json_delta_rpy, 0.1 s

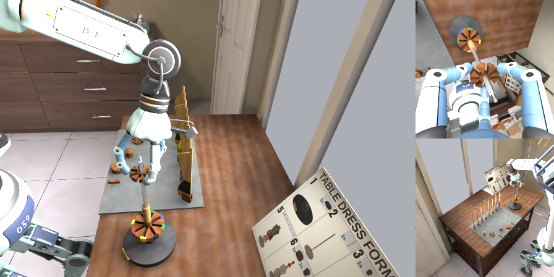R 451 -86 293, -19 -30 -94, -50 -79 35, 51, tips 0 -34 146, 29 17 146, -29 17 146. Base. Camera 554 -508 717, 8 79 -61, 100 -4 7

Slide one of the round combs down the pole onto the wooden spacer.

{"arm": {"position": {"x": -0.1, "y": 0.2, "z": -10.7}, "rotation": {"roll": -2.1, "pitch": 1.0, "yaw": 0.0}, "grip": 0.24}}
